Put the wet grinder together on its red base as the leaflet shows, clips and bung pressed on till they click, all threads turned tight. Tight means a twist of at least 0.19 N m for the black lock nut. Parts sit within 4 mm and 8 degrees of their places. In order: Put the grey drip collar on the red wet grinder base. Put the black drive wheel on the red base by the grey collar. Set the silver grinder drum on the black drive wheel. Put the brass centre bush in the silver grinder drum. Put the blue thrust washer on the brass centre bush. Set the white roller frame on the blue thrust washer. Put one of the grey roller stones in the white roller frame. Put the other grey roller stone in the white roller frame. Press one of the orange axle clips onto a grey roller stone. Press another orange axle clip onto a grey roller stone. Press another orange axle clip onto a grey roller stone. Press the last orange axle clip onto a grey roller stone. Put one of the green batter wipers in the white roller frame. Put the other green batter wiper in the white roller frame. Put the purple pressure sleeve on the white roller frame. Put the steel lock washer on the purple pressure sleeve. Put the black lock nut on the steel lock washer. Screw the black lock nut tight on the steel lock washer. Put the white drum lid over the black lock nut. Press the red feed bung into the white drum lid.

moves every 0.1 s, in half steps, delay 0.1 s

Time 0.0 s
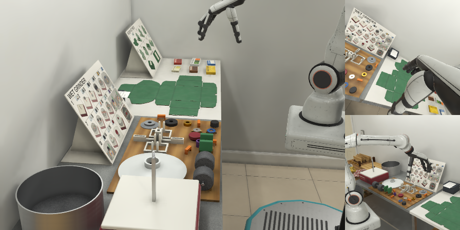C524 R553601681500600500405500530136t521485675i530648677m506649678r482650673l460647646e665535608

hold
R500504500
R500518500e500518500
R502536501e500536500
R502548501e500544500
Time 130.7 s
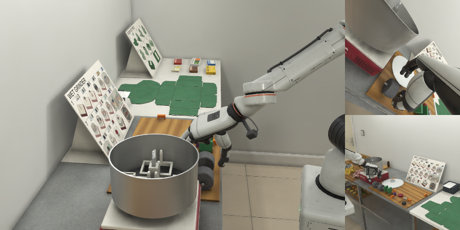C524 R528665525499597525401496513085t521513676i534619677m509619678r486557594l469556585e650550523

R500520500
R500506500
hold
hold
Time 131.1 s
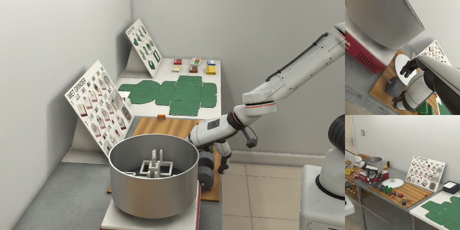C524 R528668525499597525401495513085t521513676i534619677m509619678r486557594l469556585e648550523

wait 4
R499500502
hold
hold
hold
R502508501
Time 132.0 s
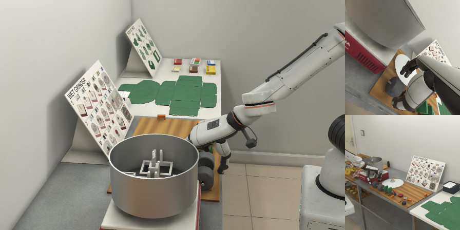C524 R527668525499597525401495513085t521513676i534619677m509619678r486557594l469556585e648550523

R501518503
R499526502500502500500
R499528502
R502524501500502500500
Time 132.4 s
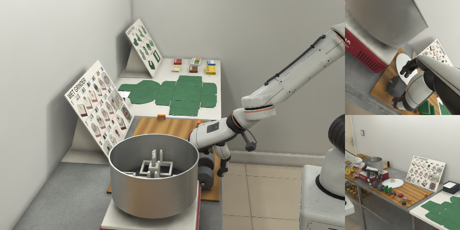C524 R527673525499597525401496514085t521513676i534619677m509619678r486557594l469556585e643550522

R502514501
R502506501
hold
hold
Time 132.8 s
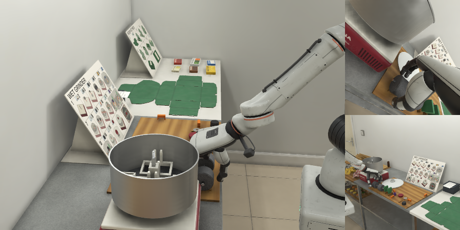C524 R527676525499597525401496514085t521513676i534619677m509619678r486557594l469556585e642550522

hold
Rt500507500i500494500m500495500
hold
Rt500507500i500494500m500495500
Rt500504500i500495500m500495500
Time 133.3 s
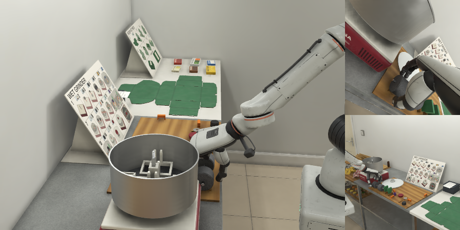C524 R527676525499597525401495514074t521519676i534614678m509615678r486557594l469556585e642550522

Rt500504500i500495500
Rt500503500i500496500m500495500
Rt500504500i500496500m500496500
Rt500499500i500501500m500496500
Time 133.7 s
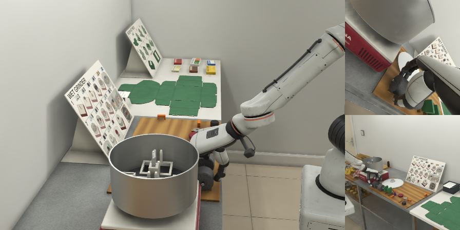C524 R527676525499597525401495514065t521523677i534609678m509609678r486557594l469556585e642550522

Rt500501500i500501500m501500500
Rt501514499i499494500m500495499r500500498l501500498
Rt502528495i499487498m500488497r500500496l501500496
Rt503536491i499482497m499483495r500500496
Rt503535492r500500496l501501496
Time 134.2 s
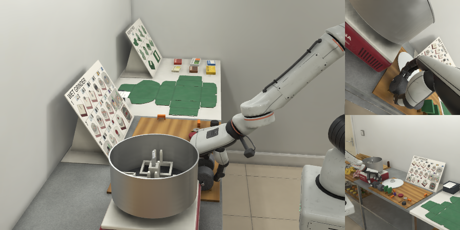C524 R528676525499597525401496514061t521526677i533608678m509608678r486557591l470556582e642550522

Rt503536491i498481497m499481495r500500496l501501496
Rr500501496
Rr500501496l500501497
Rr499501496l500501497
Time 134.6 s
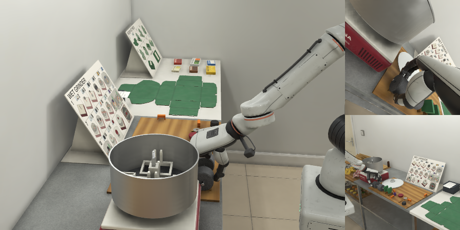C524 R527676525499597525401496514060t522526677i533607678m509607678r486557586l470557578e642550522

R501492503
R501478503r499501497l500501497
R500452500
R498426499
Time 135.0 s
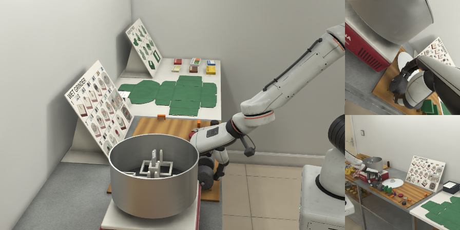C524 R527673525499597525401495514060t522526677i533608678m509607678r486558581l469559574e646550523

R497406497t502536491r500502498l500501499
R495394496
R493394492
R488392488
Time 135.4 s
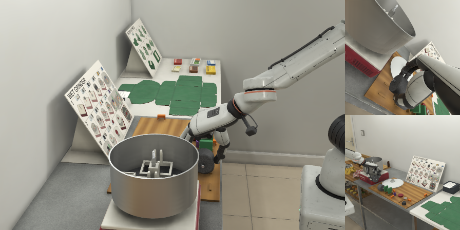C524 R527653524499597525401495514060t522526677i533608678m509607678r486560580l469560573e656551525

R483396484
R479396479
R472400474
R465408466
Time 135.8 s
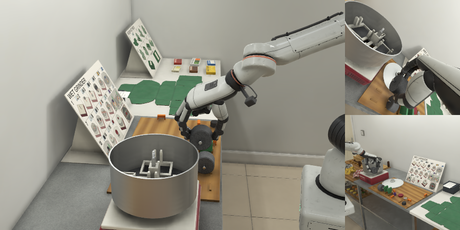C524 R523631520499597525401495514060t522526677i533608678m509607678r486560579l469560573e656551525

R454418457
R445430448
R437444440
R433458436500498500500
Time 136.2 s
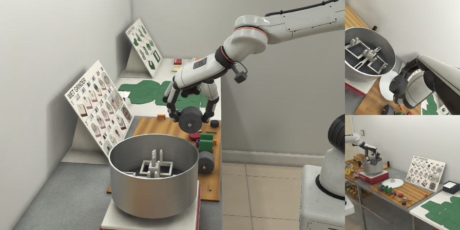C524 R512615510499597525401496514060t522526677i533608678m509607678r486560579l469560573e643550523

R431476435
R431492435
R443518443
R458546458
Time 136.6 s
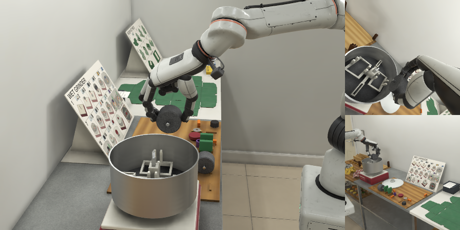C524 R496612496500597526401497514060t522526677i533608678m509607678r486560579l469560573e625551516

R475564477
R491574491
R501564498
R504546502
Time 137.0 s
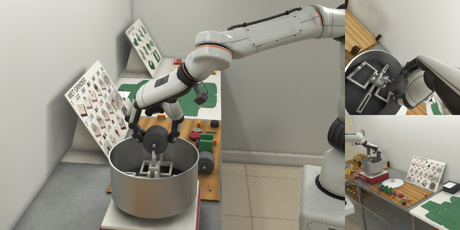C524 R491627491500597526401497514060t522526677i533608678m509607678r486560579l469560573e620552514

R505524503
R505508503
hold
hold
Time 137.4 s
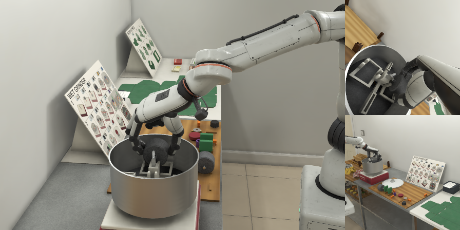C524 R491633491499597525401496514060t522526677i533608678m509607678r486560579l469560573e620552514

hold
hold
R504494502t501536491r500501500
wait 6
R502496501502500501500
R502496501504502500500
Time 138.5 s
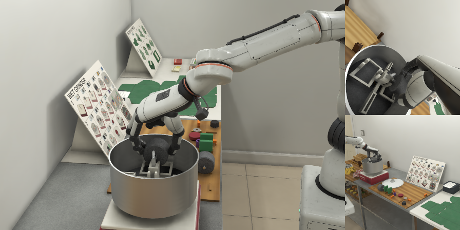C524 R491633491499597525401496514060t521526677i533608678m509607678r486561580l469560573e620552514

R502504501
R502510501
R501514503
R502512501
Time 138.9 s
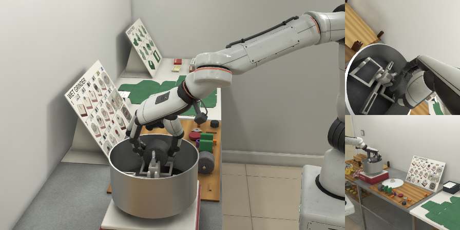C524 R491635491500596527401496514060t521526677i533608678m509607678r486561580l469560573e619553513

R504504502
R504496502
hold
hold
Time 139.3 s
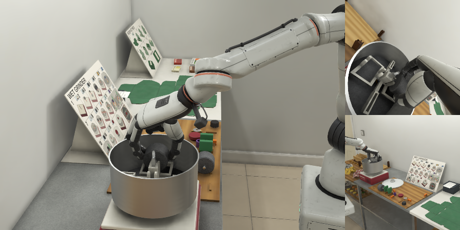C524 R491637491500596527401496514060t521526677i533608678m509607678r486561580l469560573e619553513

R502506501
R502516501
R502524501
R504522502
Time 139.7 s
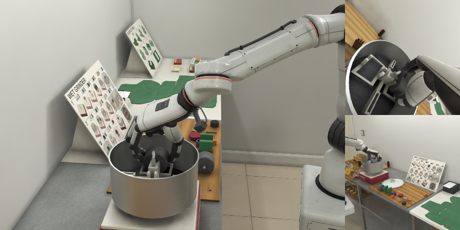C524 R491640491500596527401496514060t521526677i533607678m509607678r486561580l469560573e618553513

R504516502
R502508501
R502502501
hold
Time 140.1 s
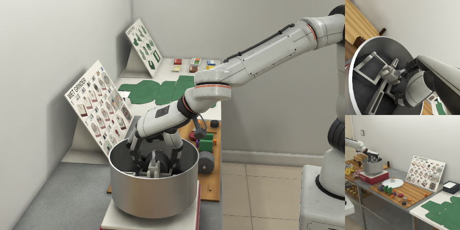C524 R491644491500596527401496514060t521526677i533607678m509607678r486561580l469560573e617553512

hold
hold
R504500502t501518497i500490499m500491498
Rt499500500i500499500m500499500
R502498501t500499500i500501500m500501500
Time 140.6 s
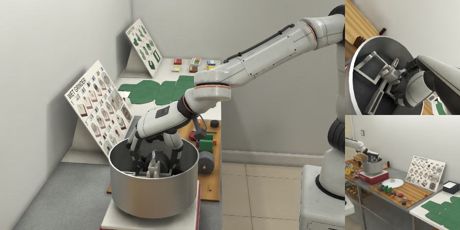C524 R491644491499596527401495514061t521525677i534608678m509608678r486561580l469560573e617553512

Rt500499500i500502500m500501500
Rt500499500i500502500m500502500
Rt500498500i500503500m500503500
Rt501494500i500506500m500506500r500500504l501497503
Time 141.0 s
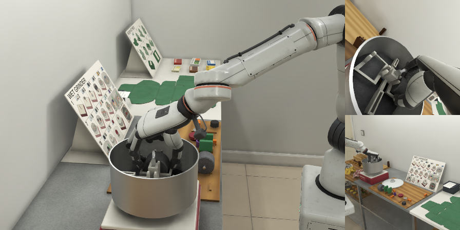C524 R491644491500596527401496514066t521522677i534610678m509610678r486561580l469560573e617553512

Ri500503500m500504500r500499506l500498504
Rt500497500r500498504l501497508
Rt500501500r500496506l500499505
Rt500501500r500498505
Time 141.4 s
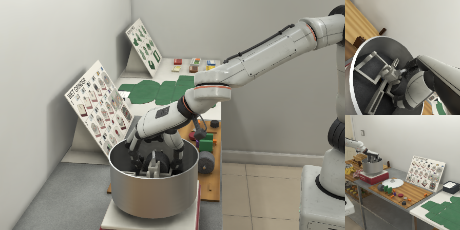C524 R491644491500596527401496514076t521517677i534614678m509614678r486559585l469556579e617553512

Rr500498505l501500502
Rr500500503l501500502
Rr500500503l501500502
Rl500500502
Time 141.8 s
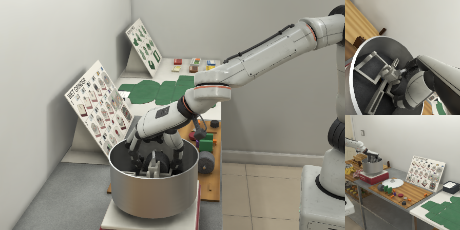C524 R491644491500596527401496514075t521518677i534614678m509614678r486557592l470556582e617553512

R504492502r500501502l500500502
R504482502
R502464501l501499501
R502448501
